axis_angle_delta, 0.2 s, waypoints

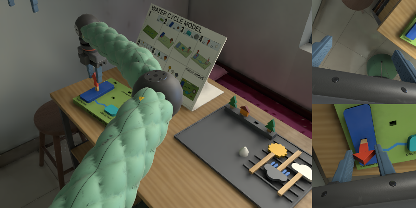R 895 246 98, 0 0 -100, -25 -97 0, 38. L 875 522 336, 0 0 -100, 0 -100 0, 110. Camera 123 -431 776, 69 36 -63, 47 -88 0

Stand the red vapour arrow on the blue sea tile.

right position: 0.0 0.1 -0.6; gripper: 3.0
left position: 0.0 0.0 0.0; rotation: -0.73 0.32 -0.60 0.1
